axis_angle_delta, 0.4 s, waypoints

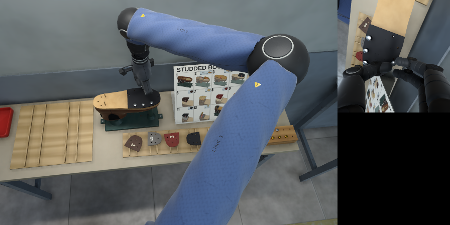R 789 -300 1006, 0 0 -100, 96 26 0, 3, tips 0 -15 159, 15 13 160, -15 8 159. Base. Camera 197 -320 1898, 45 -7 -89, -12 -99 2

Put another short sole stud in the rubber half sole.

position: -0.1 -0.1 -1.2; gripper: 0.1; thumb: 0.0 0.2 -0.1; index: 0.0 -0.4 -0.2; middle: 0.0 0.1 0.0
base: 0.0 0.0 0.0
